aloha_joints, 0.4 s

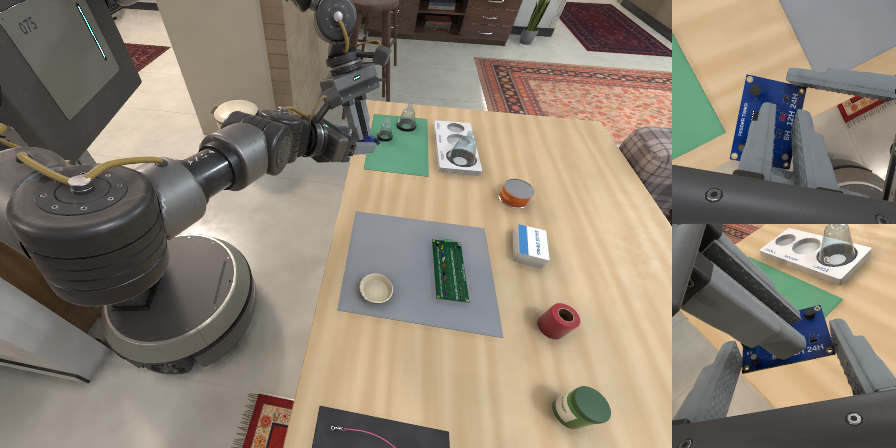R joints 86 34 -100 105 -14 -30 98, 666 -53 143, 69 58 -42, 64 -77 0, 69. L joints 110 -2 -119 66 -44 20 120, 675 -48 157, 28 -33 -90, -76 -65 0, 14. Torso joints 638. Camera 608 -630 536, 2 65 -76, 100 -2 1
[1.925, -0.041, -2.086, 1.152, -0.774, 0.350, 2.098, 0.13, 1.503, 0.594, -1.749, 1.825, -0.247, -0.520, 1.706, 0.63, 0.638]

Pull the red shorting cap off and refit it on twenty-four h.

[1.922, -0.040, -2.085, 1.154, -0.773, 0.345, 2.097, 0.13, 1.503, 0.594, -1.749, 1.825, -0.246, -0.520, 1.705, 0.54, 0.638]
